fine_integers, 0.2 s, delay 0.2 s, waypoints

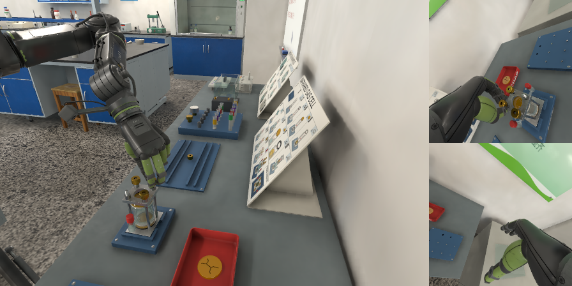R 501 -148 424, 0 0 -100, 100 0 0, 96, tips 15 -12 123, 21 106 124, 4 106 125, -13 107 122, -28 104 102. L 472 282 135, 11 7 -99, -93 36 -7, 10, tips 15 -35 124, 24 -60 125, 6 -60 125, -10 -42 56, -22 -42 51. Base. Camera 787 -55 467, -38 79 -48, 90 44 1
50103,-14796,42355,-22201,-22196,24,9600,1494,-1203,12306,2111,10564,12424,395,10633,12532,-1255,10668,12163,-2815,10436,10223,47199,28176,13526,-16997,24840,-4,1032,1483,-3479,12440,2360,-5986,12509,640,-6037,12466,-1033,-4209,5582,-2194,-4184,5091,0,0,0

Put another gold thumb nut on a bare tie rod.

50194,-14871,42301,-22204,-22199,17,9600,1492,-1200,12307,2112,10562,12425,393,10631,12533,-1256,10666,12164,-2815,10434,10224,47298,28310,13301,-13605,26822,-374,0,1685,-5192,11874,2250,-5278,12220,559,-5255,12086,-1058,-4218,5572,-2150,-4184,5076,23,2,-9
